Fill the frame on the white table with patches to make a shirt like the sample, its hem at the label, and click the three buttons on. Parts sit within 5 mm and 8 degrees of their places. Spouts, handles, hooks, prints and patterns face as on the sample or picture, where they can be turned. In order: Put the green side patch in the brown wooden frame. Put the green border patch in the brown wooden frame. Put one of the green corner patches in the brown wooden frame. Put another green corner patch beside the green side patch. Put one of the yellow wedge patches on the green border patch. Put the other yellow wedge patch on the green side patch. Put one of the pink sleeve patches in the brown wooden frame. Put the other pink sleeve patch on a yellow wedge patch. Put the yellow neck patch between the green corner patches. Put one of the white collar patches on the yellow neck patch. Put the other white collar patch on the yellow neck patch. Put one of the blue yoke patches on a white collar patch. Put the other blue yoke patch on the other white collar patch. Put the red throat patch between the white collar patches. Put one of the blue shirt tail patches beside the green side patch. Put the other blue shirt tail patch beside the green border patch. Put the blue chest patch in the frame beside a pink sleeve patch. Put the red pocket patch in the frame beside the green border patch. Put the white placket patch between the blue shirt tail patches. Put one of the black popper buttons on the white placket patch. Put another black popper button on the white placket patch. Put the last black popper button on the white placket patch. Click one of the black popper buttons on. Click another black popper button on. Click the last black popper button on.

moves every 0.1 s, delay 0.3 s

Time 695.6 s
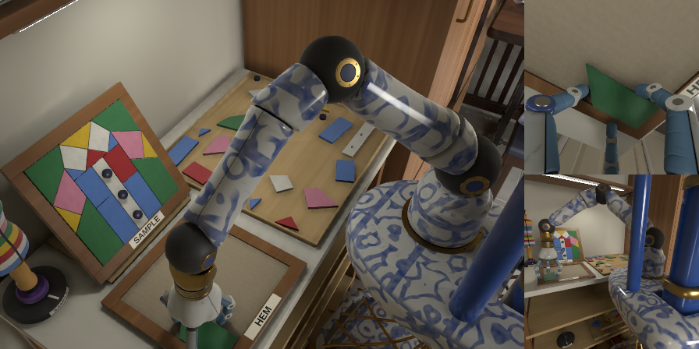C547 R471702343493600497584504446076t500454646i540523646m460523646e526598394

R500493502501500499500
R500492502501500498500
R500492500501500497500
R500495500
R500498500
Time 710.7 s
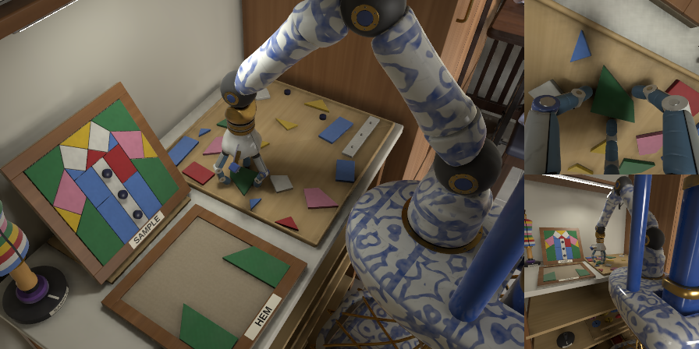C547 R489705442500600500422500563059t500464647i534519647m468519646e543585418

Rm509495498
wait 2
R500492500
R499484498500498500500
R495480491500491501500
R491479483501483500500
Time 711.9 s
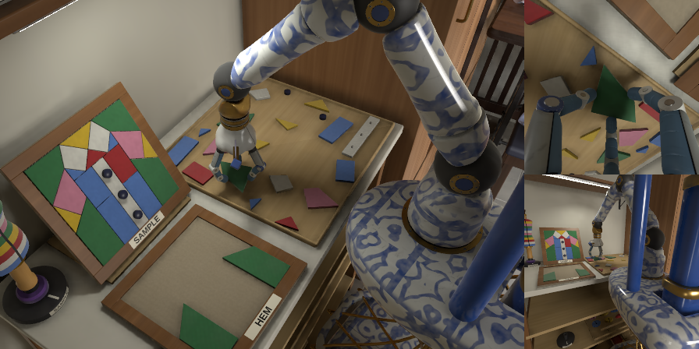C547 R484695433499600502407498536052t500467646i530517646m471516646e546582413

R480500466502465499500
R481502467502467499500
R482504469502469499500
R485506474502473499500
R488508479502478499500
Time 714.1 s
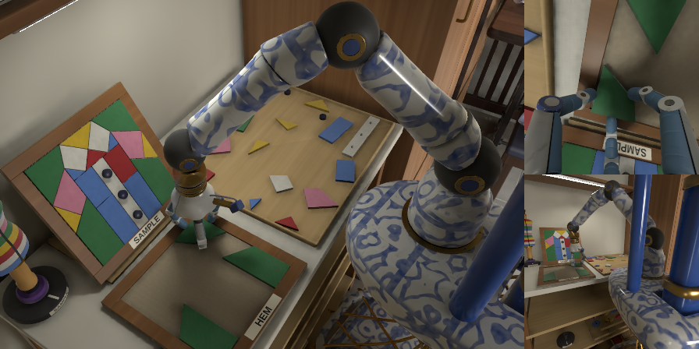C547 R466703401498600508428504431052t500467646i530518646m471516646e532592407

Ri501500500m499500500
Rt500498500i501501500m499501500
Rt500498500i501502500m498501500
Rt500498500i502502500m498501500
Rt500498500i501501500m497502500
Rt500498500
R500500501
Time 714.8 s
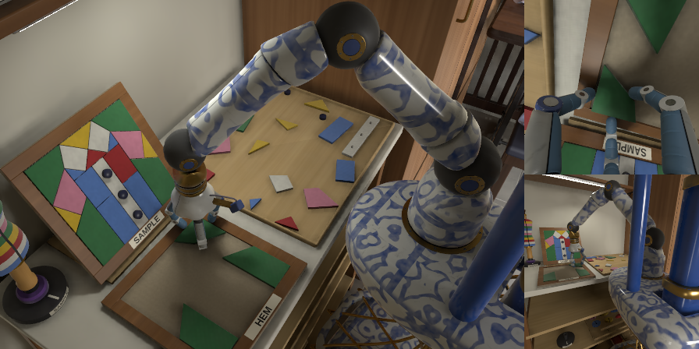C547 R466703401498600508428504431056t500464646i532519646m469517646e532592407

R499500504i501500500
R499500505t500499500
R499500504
hold
hold
R500498500
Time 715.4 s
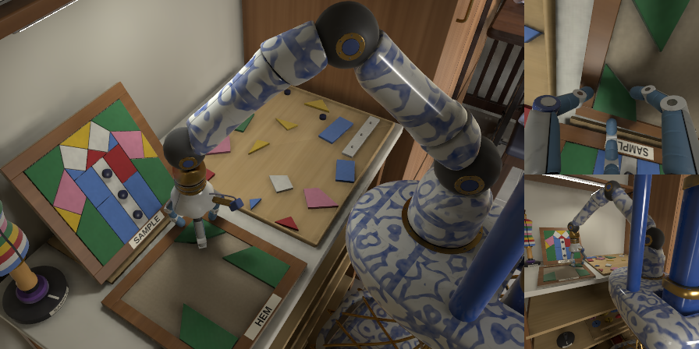C547 R466703403498600508428504431061t500462646i534520646m467519646e532592408

R501495499499500500500
R501492498498500500500
R500491499497500499500
R500492500497500499500
hold
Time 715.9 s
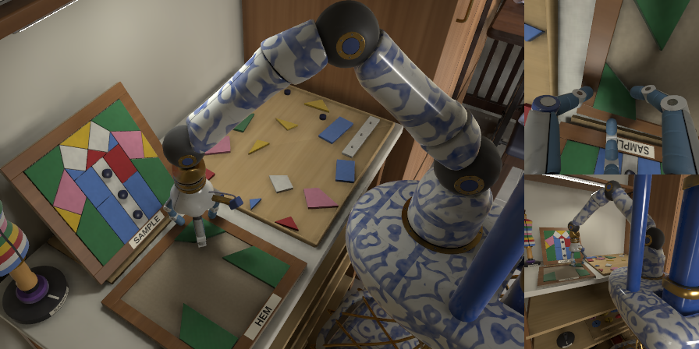C547 R466701403498600507428503431062t500461646i534520646m467519646e533591408

R500499500
hold
hold
R502495506500501500500t500494500i505503500m494503500
R503490514500503500500t500488500i510506500m490506500
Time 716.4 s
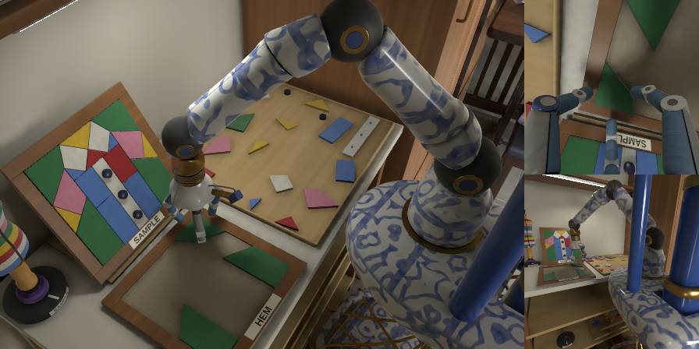C547 R466699402498600504428502430062t500461646i534520646m467519646e534591409

R506490527499507500500t500487500i512507500m488507500
R509492539499511500500
R511495551499513500500
R512497558499515500500
R513499561499516500500
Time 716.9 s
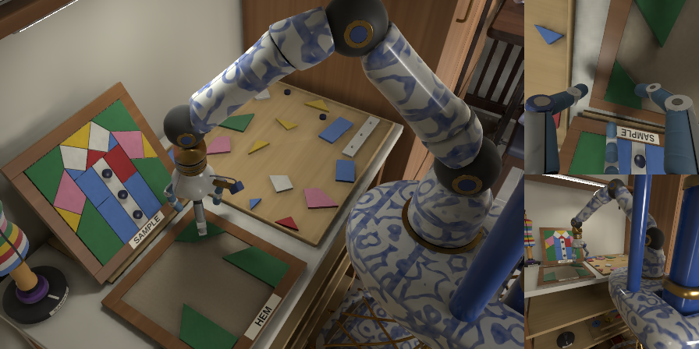C547 R468695411499600503423501436084t500450646i544525647m457525647e538588414

R513499561500516500500
R513500561500517500500
R513500561499517500500
R513500561499516500500
R513500561500516500500
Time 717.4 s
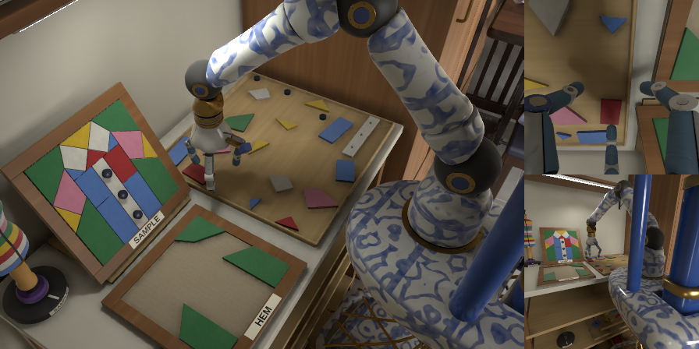C547 R474694443499600502408500461090t500447646i546527646m454526646e542589426

R512501559500515500500
R511503555500514500500
R510507546500512500500
R508510536500510500500
R505512524501507501500
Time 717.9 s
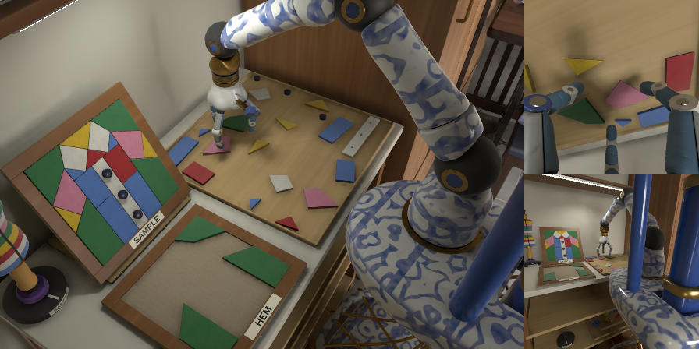C547 R481695477500600500400500491090t500447646i546527646m454526646e544596440

R502512513501503501500
R501506505500501500500
hold
hold
R500500499
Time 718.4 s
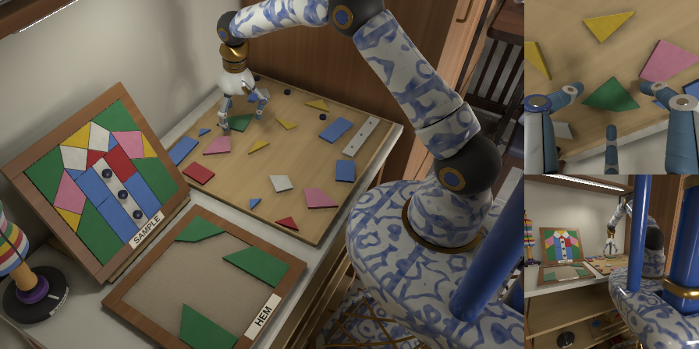C547 R484700491499600499400499505090t500447646i546527646m454526646e543603446

R500501499t500503500i497498500m503499500
R500507499501500500500t500509500i492496500m508496500
R500512499t500512500i489494500m511494500
R500510500t500512500i489494500m510494500
R500506500t500511500i490494500m510494500
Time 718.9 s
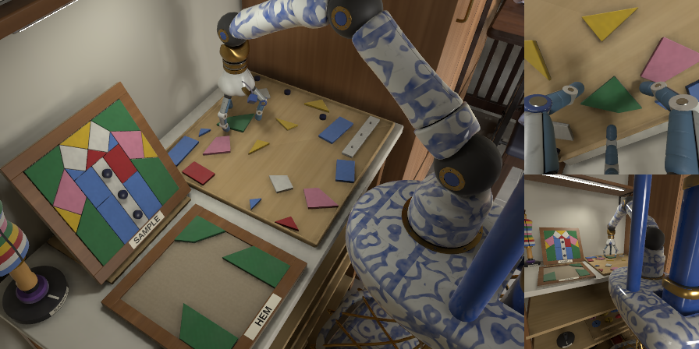C547 R484702491499600500400499505084t500451646i544525646m457525646e542603446

Rt500504500i497498500m503498500
R500501500t500503499i495497499m505497499
Rt500506499i490494498m509495498
hold
Rt500506499
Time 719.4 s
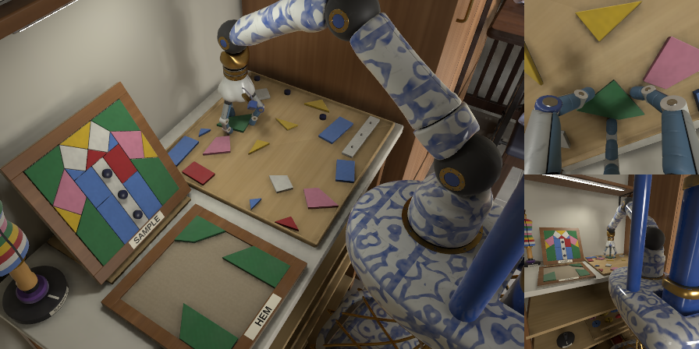C547 R484705491499600500400499505059t500464646i533519646m468519646e542604447

hold
R500499500m507496499
R500493500m507496498
R500485498
R500478487500505500500
R499478474500510500500
R497484458500516501500
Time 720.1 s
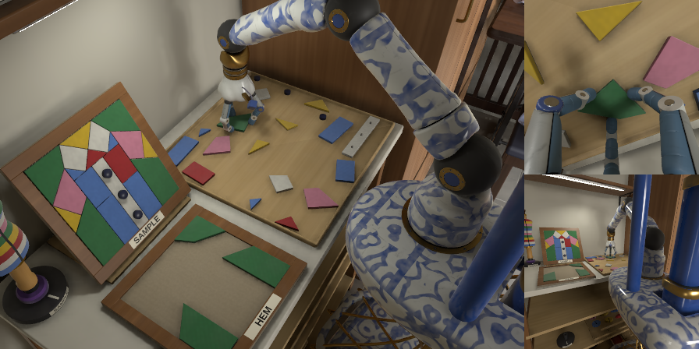C547 R484703491499600500400499505053t500466646i530517646m470517646e542603446

R494491445499521501500
R493496440499522501500
R491499440499523501500
R490500441498523501500
R488500441498523501500
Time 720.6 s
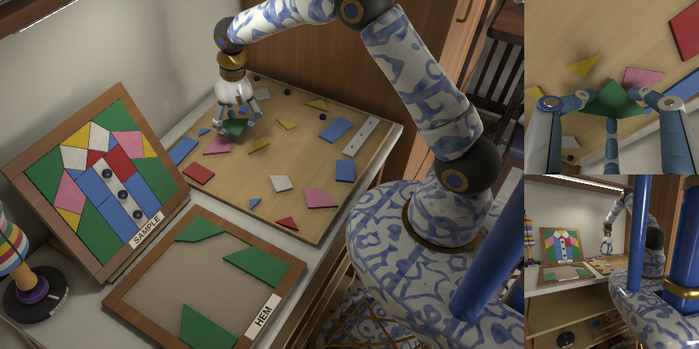C547 R482695470498600500405498532053t500466646i530517646m471517646e544590431

R487500441498523501500
R485500441498523501500
R483499442498523501500
R481499442498523500500
R480500443498523501500
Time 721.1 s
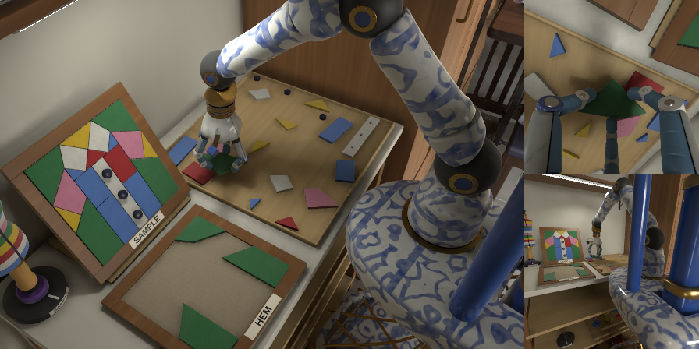C547 R476695437496600499428497569053t500466646i530517646m471517646e541585413

R479500444498523501500
R477499445498523501500
R475500445498524501500
R473500446498524501500
R472500447498523501500
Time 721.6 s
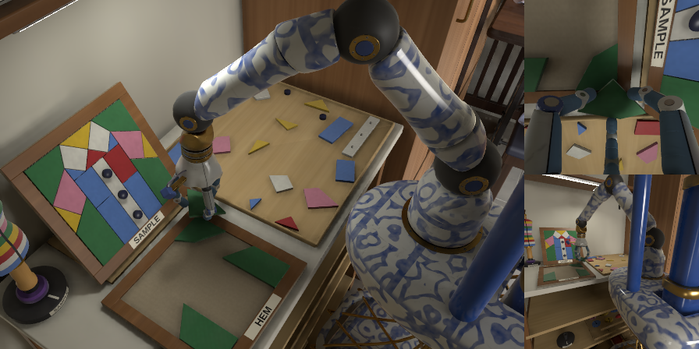C547 R465694405495600499465499594053t500466646i530517646m471517646e536588397

R472501449498522501500
R474502454498520502500
R477505461498517502500i492497498m506495498
R481509470498514501500
R487511480499509501500
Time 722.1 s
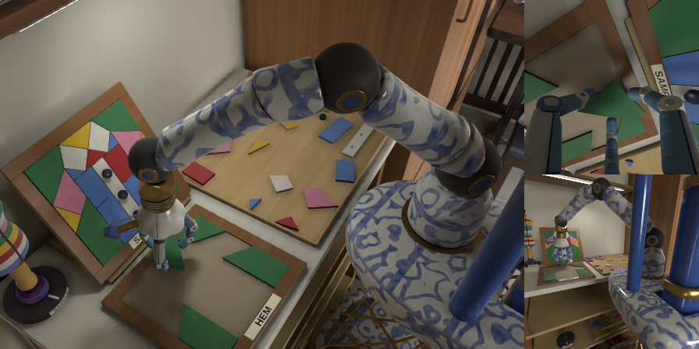C547 R450695376493600498508502600053t500466646i530517646m471517646e527599381

R492510490499505501500
R497506496
hold
Ri493497498m508497498
hold
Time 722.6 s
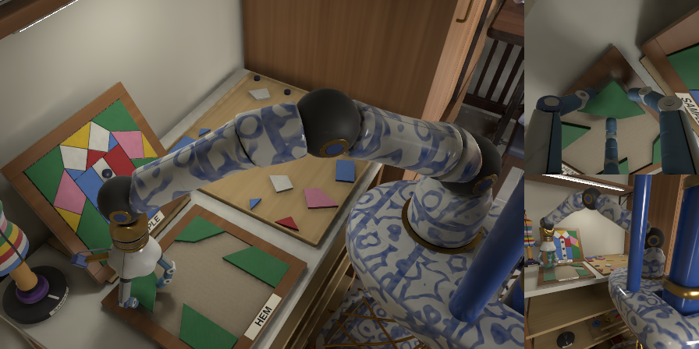C547 R442700364492600497527505596052t500466646i530517646m470517646e523608375

hold
hold
R499503500
R499507501501499499500
R500507501
R500504500
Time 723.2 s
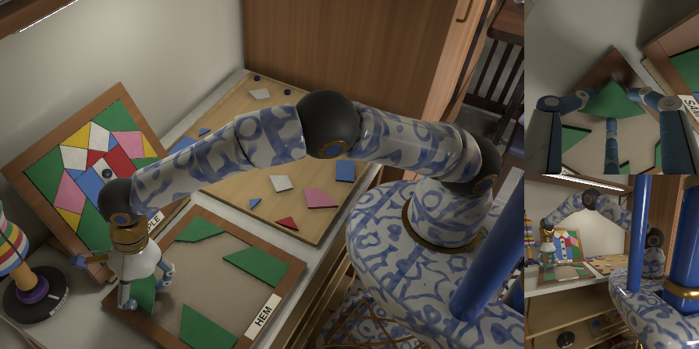C547 R442700363491600497527505596052t500466646i530517646m470517646e523608375

hold
hold
hold
Rt500504499i495497499m505497499
Rt500501500i498499500m502499500
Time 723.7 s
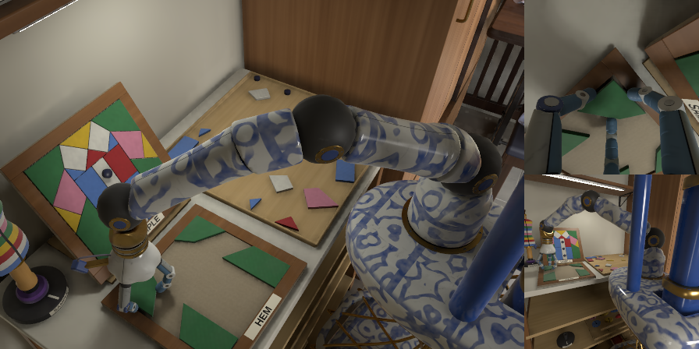C547 R442703363492600498526504596052t500466646i530517646m470517646e522609375

Rt500499500i501500500m499500500
Ri501501500m499501500
Rt500498500i502501500m498501500
Rt500498500i502501500
Rt500498500
Rt500498500m498501500
Rt500498500i501501500
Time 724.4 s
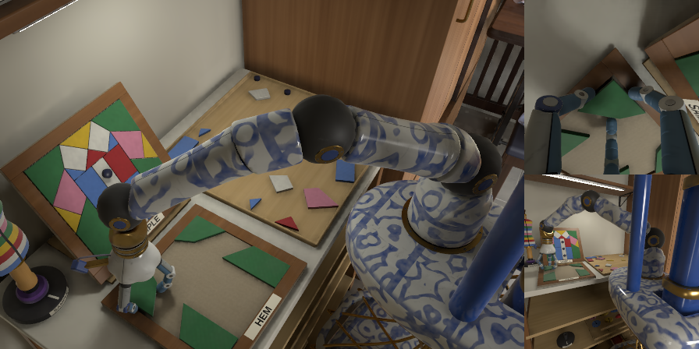C547 R442703363492600498526504596057t500464646i532518646m468518646e522609375

R498500500i501501500
R495500500
R495500500
R497500500
hold
R500499500
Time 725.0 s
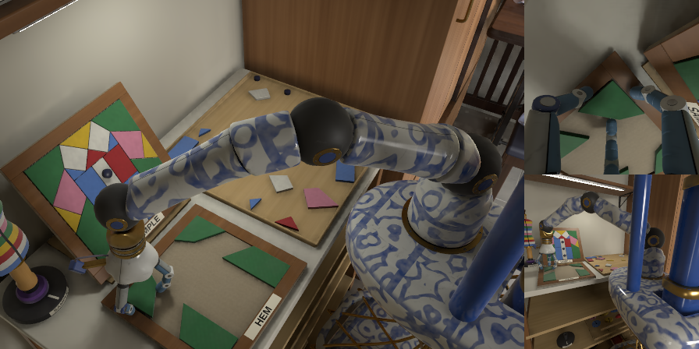C547 R441703363493600498526504596062t500461646i533520646m466519646e521611375

R501497500
R502494500500500499500
R501491500500500498500
R500491501501500497500
R500495501
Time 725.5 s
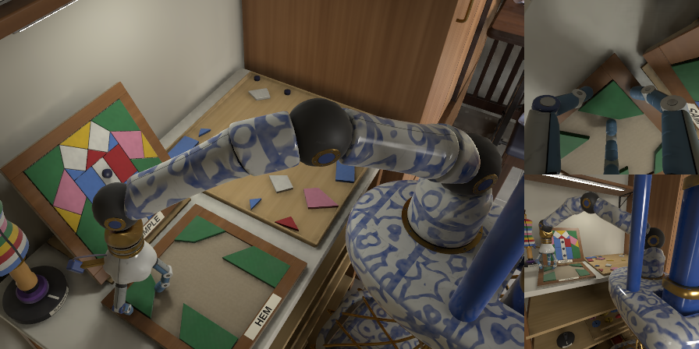C547 R441701363493600498526504596062t500461646i534520646m466519647e521611375

hold
hold
R504494505500499500500t500501500i498499500m502499500
R509489511500497500500t500502500i497498500m504498500
R516488522500495500500t500501500i499499500m502499500
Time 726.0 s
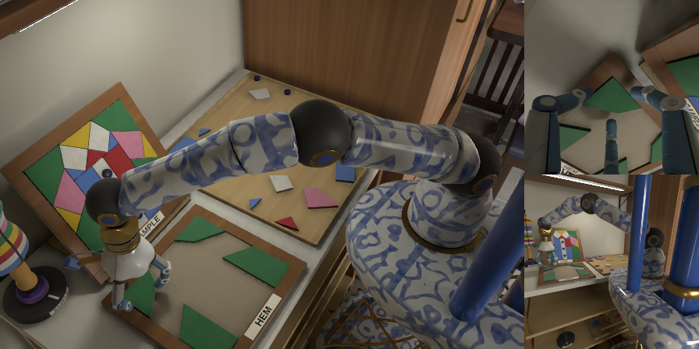C547 R441699364496600499526502597062t500461646i534520646m466519647e520612375

R523491532500492499500t500503500i497498499m504498499
R530494542500490499500t500500501i501500500m499501500
R535497549501489499500m499501500
R536499551501488499500t500499500
R535500551501487499500
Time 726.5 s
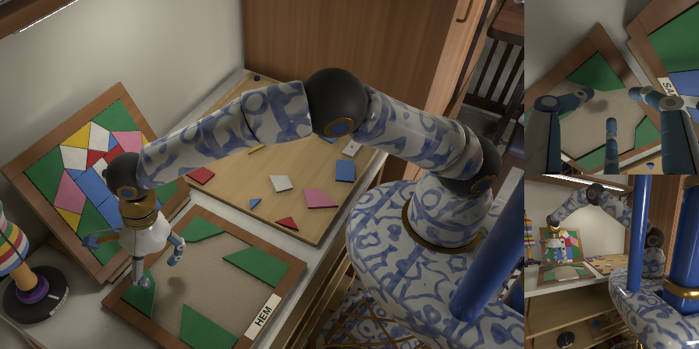C547 R451694378496600498514502599056t500464646i531518646m469518646e528598383

R535500552501487499500
R535500552501488499500
R535500553501488498500
R534500553501488498500
R533499553501488499500
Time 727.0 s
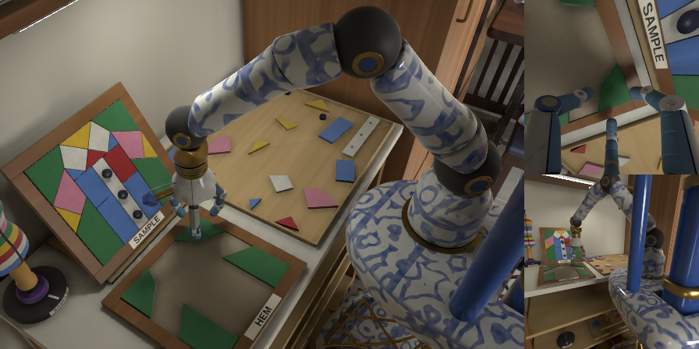C547 R470694406496600499490501600058t500463646i532518646m468519646e539585397

R532499552501487499500
R532500553501487499500
R532500554500488499500
R532500554500488499500
R531500554501488499500
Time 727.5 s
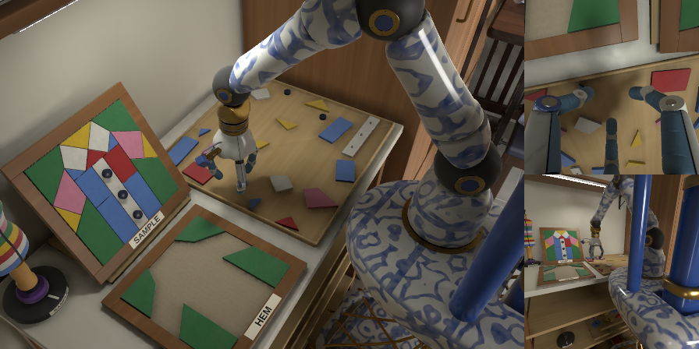C547 R489694436497600499467500594058t500463646i532518646m468519646e548580410

R530500554501487499500
R530500554501487499500
R528501553501488499500e505506522
R526503549501489499500
R522506541501491499500
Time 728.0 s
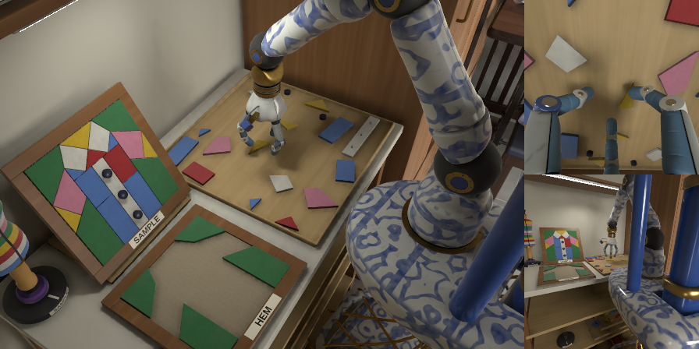C547 R506694466499600499445500584058t500463646i532518646m468519646e554580424

R518510533501493500500
R511512522501495500500
R506512512500497500500
R502507505
hold
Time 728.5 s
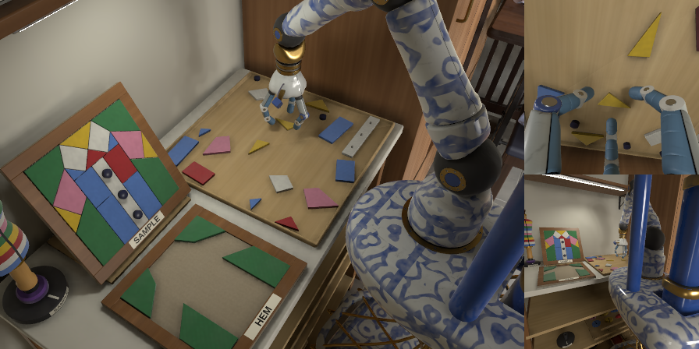C547 R517699487499600500433500574058t500463646i532518646m468519646e555585436

hold
hold
hold
R500506500t500505500i496498500m504497500
R500512500501500499500t500511500i491495500m509495500
R500511500t500512500i490495500m510494500
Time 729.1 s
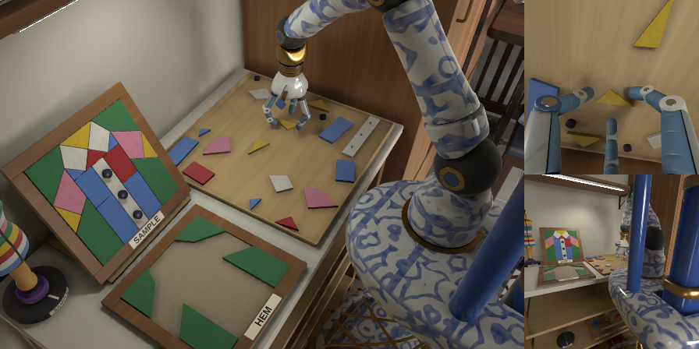C547 R517701488499600500432500573058t500463646i532518646m468519646e555586437

R500506499500500500500t500512500i490494500m510494500
Rt500512500i490494500m510494500
Rt500503500i497499500m503499500
R500501500t500504498i494497498m506497498
Rt500507497i491495496m509495496
